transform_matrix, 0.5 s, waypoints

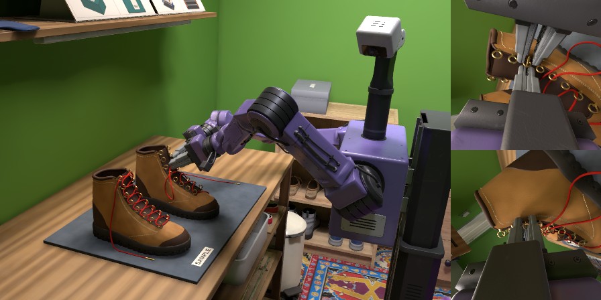R 631 51 159, 44 79 -43, -49 -19 -85, 12. L 619 88 157, 86 5 -50, -48 -20 -85, 3. Base. Camera 58 1267 671, 30 -89 -34, -94 -33 4
right matrix: 0.755 -0.486 0.440 0.631 -0.584 -0.195 0.788 0.051 -0.297 -0.852 -0.431 0.159; gripper: 0.012
left matrix: 0.141 -0.483 0.864 0.619 -0.979 -0.196 0.050 0.088 0.145 -0.853 -0.501 0.157; gripper: 0.003
base: 0.000 0.000 0.000

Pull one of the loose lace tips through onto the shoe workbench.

right matrix: 0.756 -0.485 0.440 0.631 -0.584 -0.194 0.788 0.051 -0.297 -0.853 -0.430 0.160; gripper: 0.000
left matrix: 0.140 -0.483 0.864 0.619 -0.980 -0.195 0.050 0.088 0.144 -0.853 -0.501 0.157; gripper: 0.000
